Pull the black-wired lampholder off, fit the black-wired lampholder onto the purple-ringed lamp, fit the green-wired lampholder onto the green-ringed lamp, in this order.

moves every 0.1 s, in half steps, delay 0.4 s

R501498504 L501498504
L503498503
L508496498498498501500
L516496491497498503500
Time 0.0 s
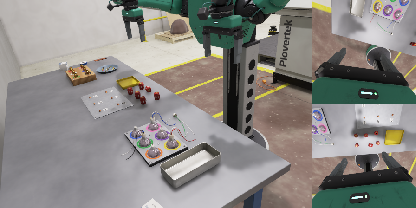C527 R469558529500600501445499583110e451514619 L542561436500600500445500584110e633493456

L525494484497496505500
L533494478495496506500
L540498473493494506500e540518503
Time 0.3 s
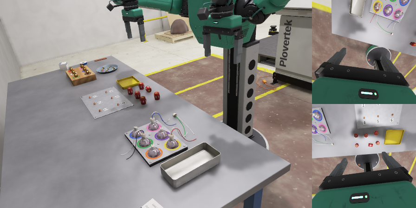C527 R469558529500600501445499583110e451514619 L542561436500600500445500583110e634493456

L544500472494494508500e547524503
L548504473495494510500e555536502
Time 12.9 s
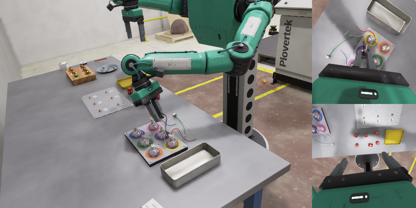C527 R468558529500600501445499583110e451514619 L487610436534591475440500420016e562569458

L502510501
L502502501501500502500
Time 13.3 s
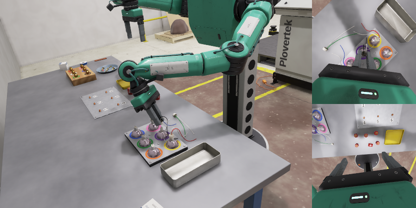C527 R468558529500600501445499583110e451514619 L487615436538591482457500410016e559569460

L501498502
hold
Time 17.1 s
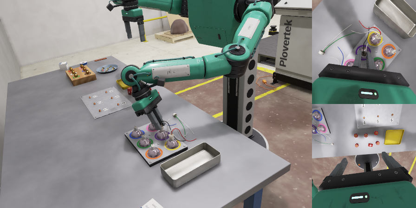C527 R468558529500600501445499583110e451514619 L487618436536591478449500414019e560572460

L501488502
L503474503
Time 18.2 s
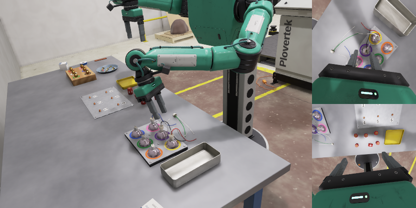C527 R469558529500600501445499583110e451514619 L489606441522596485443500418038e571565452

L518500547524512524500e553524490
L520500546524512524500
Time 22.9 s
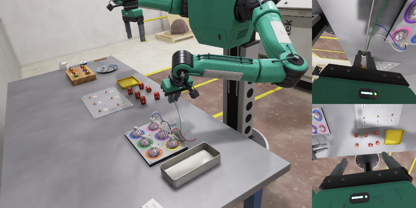C527 R468558529500600501445499583110e451514619 L500608470484589544406500467016e600580448

L472486460469520495500
L471490459468520497500e453464504
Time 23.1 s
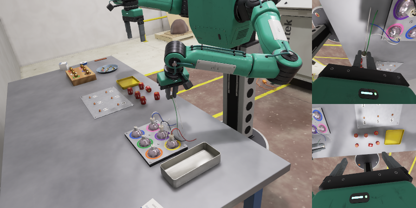C527 R469558529500600501445499583110e451514619 L499604468489592537404500472016e597578448

L469492459468520499500
L471496459468520499500
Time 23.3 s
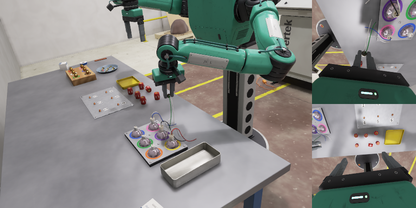C527 R469558529500600501445499583110e451514619 L496601464494596528402500480016e591574448

L471498459468520499500
L469498459469520501500
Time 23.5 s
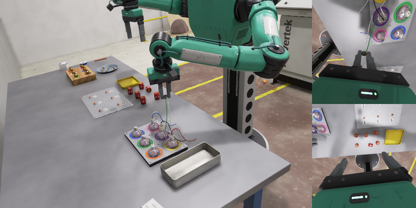C527 R468558529500600501445499583110e451514619 L492600458499599514401500489016e584568448

L469498459470520503500
L470496457470520505500
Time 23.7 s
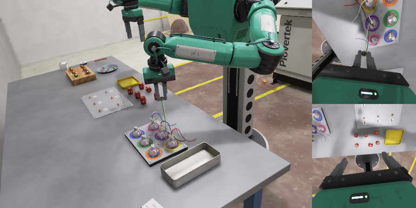C527 R469558529500600501445499583110e451514619 L489600454500600502400500497016e580566448

L471498459470520505500
L469500459470520505500
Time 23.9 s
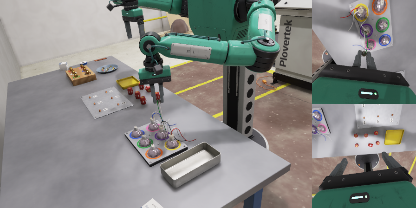C527 R468558529500600501445499583110e451514619 L485600449500600491400500505016e577564449

L470502461471520507500
L472506460469520509500
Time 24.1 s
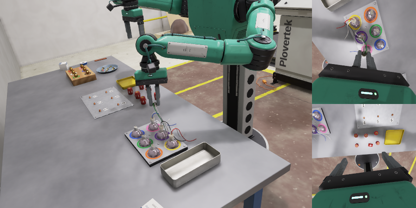C527 R468558529500600501445499583110e451514619 L482600444498598480401500512016e575562449

L473510460469520509500e502498499
L478520467472520510500
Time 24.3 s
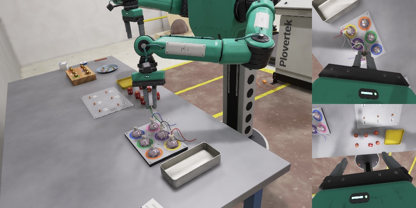C527 R469558529500600501445499583110e451514619 L478600439494595469402501520016e574561450

L481528472472520512500
L489538484474520512500
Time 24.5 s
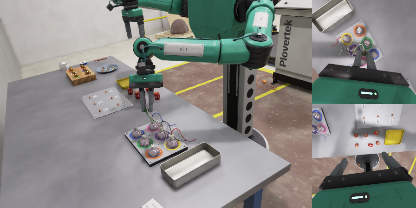C527 R468558529500600501445499583110e451514619 L476601435490592462403501525016e574561450

L494542493476516511500
L500540500482512510500
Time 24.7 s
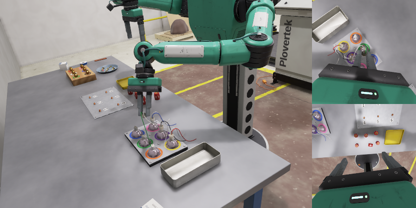C527 R468558529500600501445499583110e451514619 L472603430483585450406501534016e575561449

L501532502490508507500
L501522504
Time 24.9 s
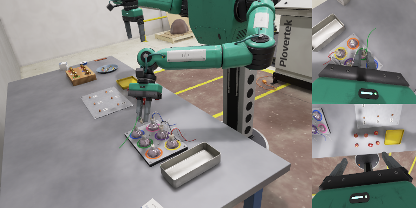C527 R468558529500600501445499583110e451514619 L471607427475579444409501541016e578564449

L501512502
hold
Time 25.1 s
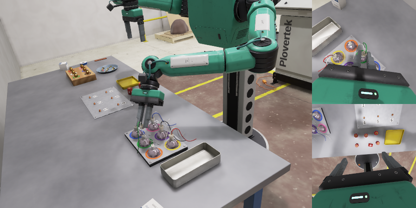C527 R469558529500600501445499583110e451514619 L470611427471575440410501545016e579565449

hold
hold
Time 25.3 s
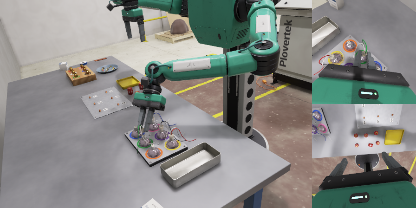C527 R469558529500600501445499583110e451514619 L470615427468572439412500547016e581568449

hold
hold
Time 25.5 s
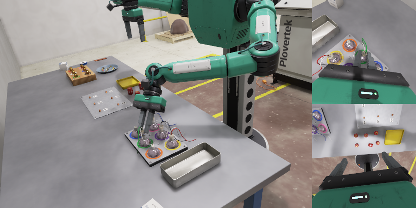C527 R468558529500600501445499583110e451514619 L470616427468572439412500547016e581569449

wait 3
L502500501498500501500
L502502501
L502504501499500502500
L501504502
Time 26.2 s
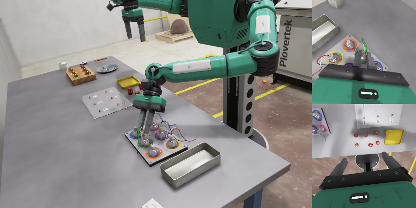C527 R468558529500600501445499583110e451514619 L470616427468572439412500547016e581569449

L501508502
L502510501
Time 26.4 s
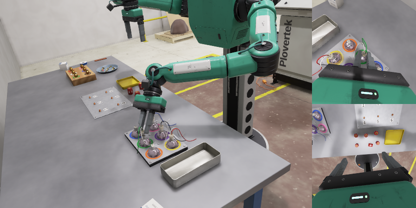C527 R469558529500600501445499583110e451514619 L470616427468572438412500547016e581569449

L502514501e492500502
L502516501
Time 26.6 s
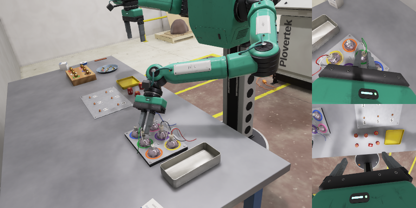C527 R469558529500600501445499583110e451514619 L470617427467571438412499547016e581569449

hold
hold
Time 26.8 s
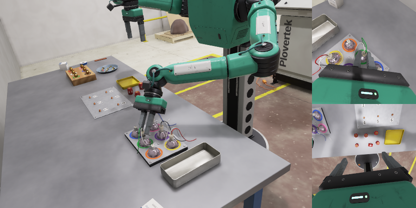C527 R469558529500600501445499583110e451514619 L470617427467571438412499547016e581569449

L502512501
hold
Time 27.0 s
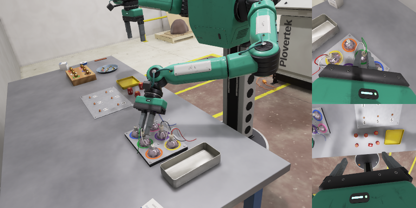C527 R469558529500600501445499583110e451514619 L470617427466570437412499547016e581569449

hold
L502516501
L502518501
L502520501
L503518503
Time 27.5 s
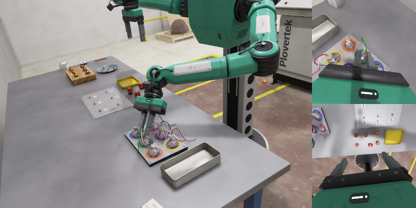C527 R469558529500600501445499583110e451514619 L470617427466570437412499547016e581569449

hold
hold
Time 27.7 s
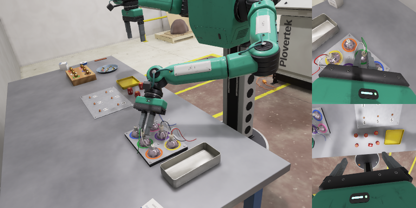C527 R469558529500600501445499583110e451514619 L470618427466570437412499547016e581569449

hold
hold
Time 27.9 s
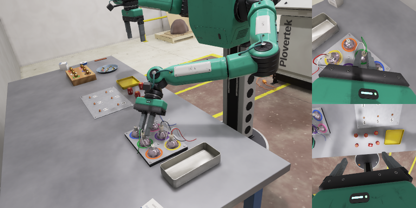C527 R469558529500600501445499583110e451514619 L470618427466570437412499547016e581569449

hold
L502510501
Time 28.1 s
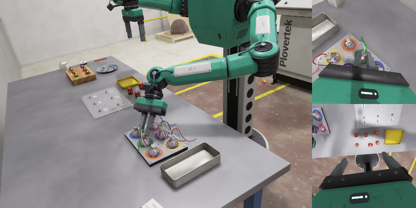C527 R469558529500600501445499583110e451514619 L470619427466570437412499547016e581570449

L501506502501500498500
L501502502500500500500
L501500502
L501498502
L501498502500500500512
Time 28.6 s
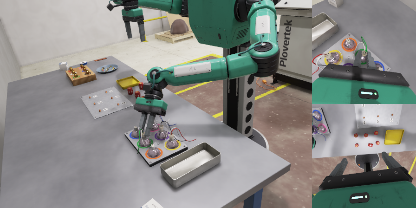C527 R469558529500600501445499583110e451514619 L470619427466570437412499547016e581570449

hold
hold
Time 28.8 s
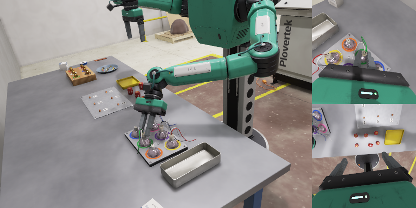C527 R468558529500600501445499583110e451514619 L470619427466570437412500547016e581570449

hold
L503496503500500500506
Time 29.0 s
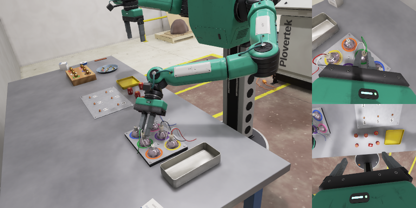C527 R468558529500600501445499583110e451514619 L470619427466570437412500547016e581570449

L503486503
L501472504500500500516
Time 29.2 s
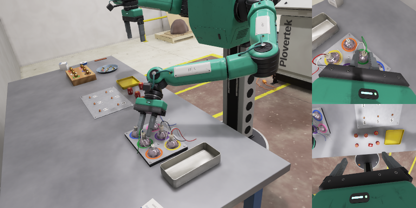C527 R468558529500600501445499583110e451514619 L470619427466570437412500547028e581570449

L505450511
L511432517
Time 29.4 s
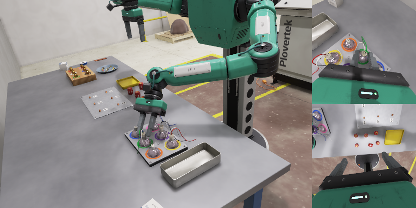C527 R468558529500600501445499583110e451514619 L470619427466570437412500547028e581570449

L514420525e503468491
L515420529e502466491
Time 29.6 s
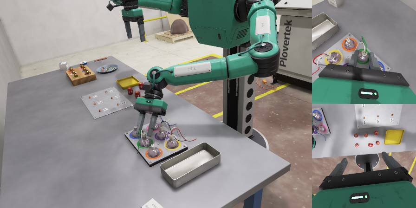C527 R468558529500600501445499583110e451514619 L470617427466570437412500547044e581569449

L514438525500500500500e500474494
L510458518
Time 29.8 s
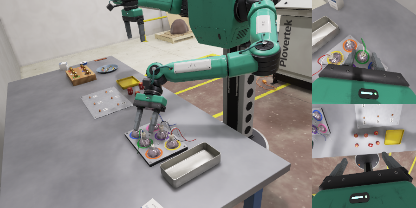C527 R468558529500600501445499583110e451514619 L471611428466570437412499547050e582566448

L503478510
hold
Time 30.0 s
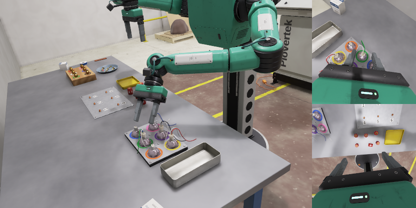C527 R469558529500600501445499583110e451514619 L473602431466570437412499547050e583562447

hold
hold
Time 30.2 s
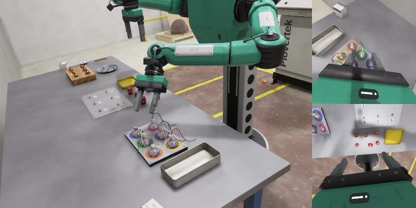C527 R469558529500600501445499583110e451514619 L474596433466570437412499547050e584560446

hold
hold
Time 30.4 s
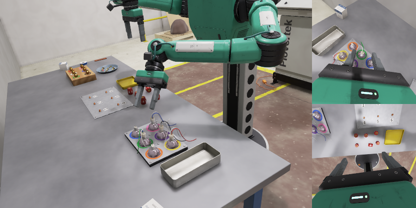C527 R469558529500600501445499583110e451514619 L474595434466570437412499547050e583560446

hold
hold
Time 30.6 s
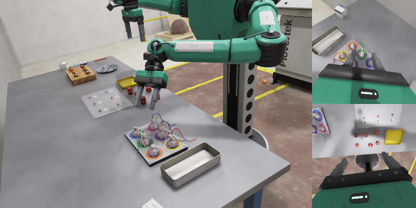C527 R468558529500600501445499583110e451514619 L474595434466570437412499547050e583560446

hold
hold
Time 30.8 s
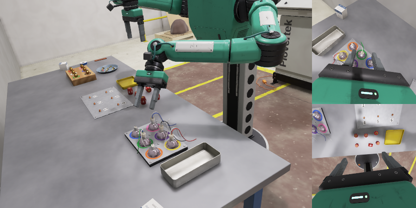C527 R469558529500600501445499583110e451514619 L474595434466570437412499547050e583560446

hold
hold
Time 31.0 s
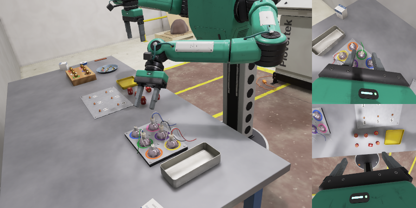C527 R469558529500600501445499583110e451514619 L474595434466570437412499547050e583560446

hold
hold
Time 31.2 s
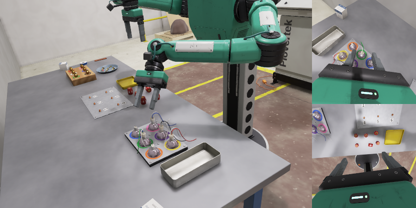C527 R469558529500600501445499583110e451514619 L474595434466570437412499547050e583560446

done
